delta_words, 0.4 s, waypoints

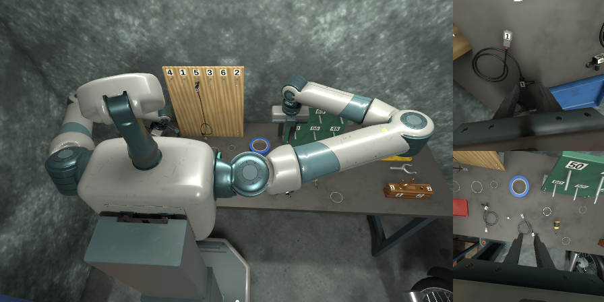R 200 825 676, 0 100 0, 100 0 -6, 30. L -444 1092 902, -41 91 10, -24 0 -97, 52. Base. Camera 1131, -4 80 60, 100 5 0

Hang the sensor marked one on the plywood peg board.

R left 1 up 1 L right 3 up 15 away 5 tipnear 7 tipright 30 close 22 B500500500
